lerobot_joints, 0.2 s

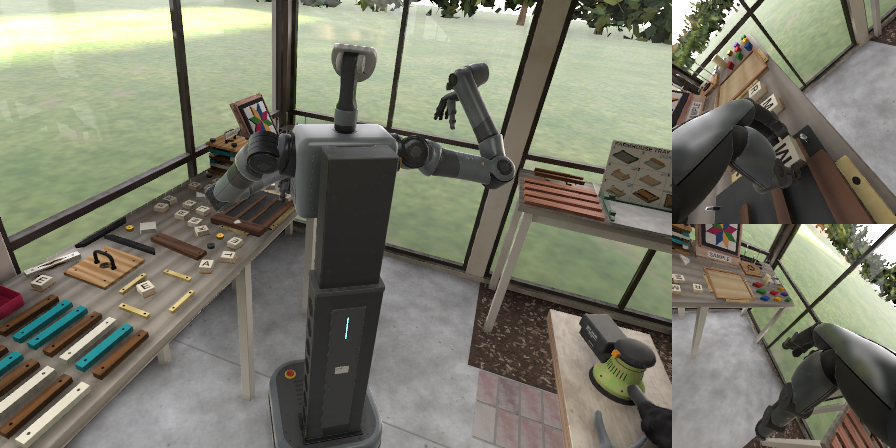R joints -26 73 70 125 93 -98 15, 362 -487 1296, 0 0 -100, 100 0 0, 96, tips 17 -13 122, 29 106 123, 6 107 125, -18 107 121. L joints 28 34 -45 95 34 -56 13, 598 84 879, 1 3 -100, -80 60 1, 35, tips 17 -20 123, 26 -72 124, 6 -71 125, -13 -42 57. Torso joints 745. Base. Camera -1075 324 1744, 83 -24 -51, -23 -97 8
{"right_j1.pos": -26.5, "right_j2.pos": 72.7, "right_j3.pos": 69.8, "right_j4.pos": 125.4, "right_j5.pos": 93.0, "right_j6.pos": -98.0, "right_j7.pos": 15.2, "right_grip.pos": 100, "right_thumb_x.pos": 16.8, "right_thumb_y.pos": -12.7, "right_thumb_z.pos": 121.9, "right_index_x.pos": 29.1, "right_index_y.pos": 106.0, "right_index_z.pos": 123.5, "right_middle_x.pos": 5.6, "right_middle_y.pos": 107.0, "right_middle_z.pos": 124.6, "right_ring_x.pos": -18.0, "right_ring_y.pos": 106.8, "right_ring_z.pos": 121.1, "left_j1.pos": 28.2, "left_j2.pos": 33.6, "left_j3.pos": -44.9, "left_j4.pos": 95.4, "left_j5.pos": 33.7, "left_j6.pos": -55.8, "left_j7.pos": 13.4, "left_grip.pos": 36, "left_thumb_x.pos": 17.1, "left_thumb_y.pos": -20.2, "left_thumb_z.pos": 123.3, "left_index_x.pos": 25.8, "left_index_y.pos": -71.6, "left_index_z.pos": 124.4, "left_middle_x.pos": 5.6, "left_middle_y.pos": -70.9, "left_middle_z.pos": 124.9, "left_ring_x.pos": -13.5, "left_ring_y.pos": -41.8, "left_ring_z.pos": 56.8, "t1.pos": 745.3, "forward.pos": 0.0, "left.pos": 0.0, "turn_left.pos": 0.0}

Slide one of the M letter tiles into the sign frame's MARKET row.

{"right_j1.pos": -26.5, "right_j2.pos": 72.8, "right_j3.pos": 69.9, "right_j4.pos": 125.5, "right_j5.pos": 93.0, "right_j6.pos": -98.0, "right_j7.pos": 15.3, "right_grip.pos": 100, "right_thumb_x.pos": 16.8, "right_thumb_y.pos": -12.7, "right_thumb_z.pos": 121.9, "right_index_x.pos": 29.1, "right_index_y.pos": 105.9, "right_index_z.pos": 123.5, "right_middle_x.pos": 5.6, "right_middle_y.pos": 107.0, "right_middle_z.pos": 124.6, "right_ring_x.pos": -18.0, "right_ring_y.pos": 106.8, "right_ring_z.pos": 121.1, "left_j1.pos": 25.3, "left_j2.pos": 36.0, "left_j3.pos": -44.2, "left_j4.pos": 99.4, "left_j5.pos": 33.2, "left_j6.pos": -56.2, "left_j7.pos": 13.8, "left_grip.pos": 21, "left_thumb_x.pos": 18.1, "left_thumb_y.pos": -35.2, "left_thumb_z.pos": 121.3, "left_index_x.pos": 25.8, "left_index_y.pos": -64.5, "left_index_z.pos": 123.4, "left_middle_x.pos": 5.6, "left_middle_y.pos": -62.9, "left_middle_z.pos": 122.9, "left_ring_x.pos": -13.5, "left_ring_y.pos": -42.8, "left_ring_z.pos": 56.8, "t1.pos": 745.2, "forward.pos": 0.0, "left.pos": 0.0, "turn_left.pos": 0.0}
